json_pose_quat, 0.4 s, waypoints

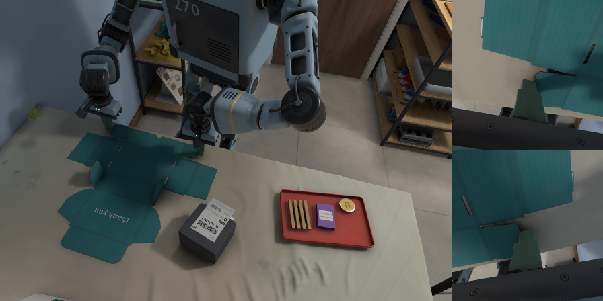R 378 -207 28, 1 -2 -100, 25 -97 2, 0. L 293 134 27, -1 1 -100, 23 -97 -1, 0. Base. Camera 866 504 863, -58 -28 -77, -50 86 7
{"right": {"position": [0.378, -0.207, 0.028], "rotation": [0.011, 0.992, 0.126, 0.004], "gripper": 0.000}, "left": {"position": [0.293, 0.134, 0.027], "rotation": [0.005, -0.993, -0.117, 0.002], "gripper": 0.000}, "base": [0.000, 0.000, 0.000]}

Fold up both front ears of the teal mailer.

{"right": {"position": [0.378, -0.207, 0.038], "rotation": [0.002, 0.992, 0.126, 0.005]}, "left": {"position": [0.294, 0.134, 0.039], "rotation": [-0.002, -0.993, -0.116, 0.001]}}
